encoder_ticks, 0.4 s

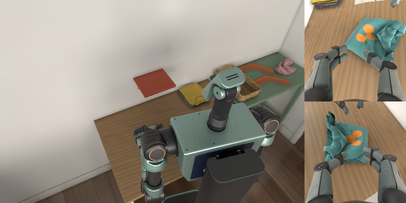R joints -21 -6 123 36 -83 5, 372 -65 107, 31 65 -69, 95 -20 24, 36, tips 0 -27 146, 12 26 147, -12 26 147. L joints -16 4 120 40 -79 14, 409 115 103, 35 -59 -73, -93 -26 -24, 37, tips 0 28 146, 12 -27 147, -12 -26 147. Torso joints 771. Base. Camera -384 332 1297, 66 -14 -74, -23 -97 -3
1807,1974,3451,2461,1105,2100,36,0,-27,146,12,26,147,-12,26,147,1869,2096,3415,2501,1145,2206,37,0,28,146,12,-27,147,-12,-26,147,771,0,0,2048

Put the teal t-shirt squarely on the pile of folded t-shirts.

1888,1963,3401,2428,1060,2154,37,0,-27,146,12,26,146,-12,27,147,1992,2004,3344,2388,1004,2214,37,0,28,146,12,-27,147,-12,-26,147,771,0,0,2048
